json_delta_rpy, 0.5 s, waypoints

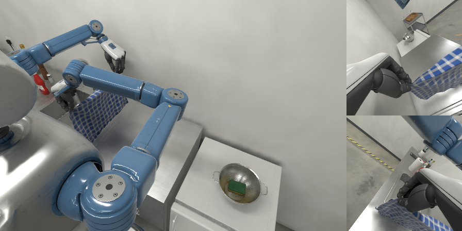R 420 358 427, 1 1 -100, 0 100 1, 0, tips 26 56 177, 37 74 179, 10 66 177, -14 61 80, -31 60 72. L 809 355 422, -1 -1 -100, 0 100 -1, 0, tips 22 -51 178, 36 -69 178, 12 -71 179, -14 -61 79, -31 -59 72. Camera -10 -437 1149, 63 29 -72, 45 -89 3

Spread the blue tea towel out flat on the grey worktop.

{"right": {"position": {"x": -0.1, "y": 2.4, "z": 16.6}, "rotation": {"roll": -0.1, "pitch": 0.0, "yaw": -0.2}, "thumb": {"thumb_x": -0.6, "thumb_y": 33.7, "thumb_z": -14.9}, "index": {"index_x": -7.6, "index_y": -18.6, "index_z": -8.0}, "middle": {"middle_x": -3.7, "middle_y": -11.9, "middle_z": -7.5}, "ring": {"ring_x": -0.2, "ring_y": 0.1, "ring_z": 0.0}, "little": {"little_x": 0.5, "little_y": 0.0, "little_z": 0.0}}, "left": {"position": {"x": 0.5, "y": 0.7, "z": 17.2}, "rotation": {"roll": 0.0, "pitch": 0.0, "yaw": -0.2}, "thumb": {"thumb_x": 2.8, "thumb_y": -38.7, "thumb_z": -16.0}, "index": {"index_x": -7.4, "index_y": 15.5, "index_z": -6.6}, "middle": {"middle_x": -5.0, "middle_y": 16.4, "middle_z": -9.2}, "ring": {"ring_x": -0.2, "ring_y": -0.4, "ring_z": -0.3}, "little": {"little_x": 0.7, "little_y": 0.3, "little_z": 0.4}}}
